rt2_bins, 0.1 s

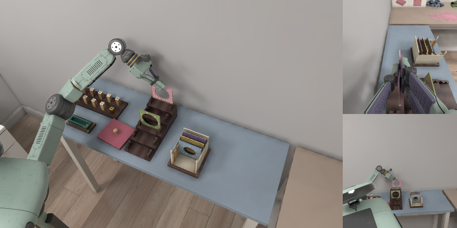R 681 -481 1132, -31 -73 -60, -92 39 0, 3. Base. Camera -169 -607 1996, 62 7 -78, 6 -100 -4

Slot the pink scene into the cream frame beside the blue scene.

0 113 120 131 128 128 128 255 128 128 128
